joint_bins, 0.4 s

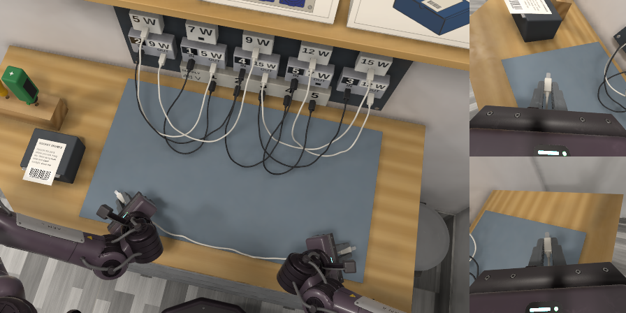R joints 43 55 -105 114 28 -93 -49, 392 -289 77, 47 -57 -68, -87 -41 -26, 13. L joints 54 47 -122 112 47 -95 -60, 398 259 80, 53 53 -66, 83 -49 27, 13. Torso joints 839. Base. Camera 149 -68 1202, 35 7 -93, 21 -98 0

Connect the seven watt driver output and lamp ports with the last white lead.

166 148 93 148 138 182 141 0 127 157 141 152 135 188 118 0 129 128 128 128
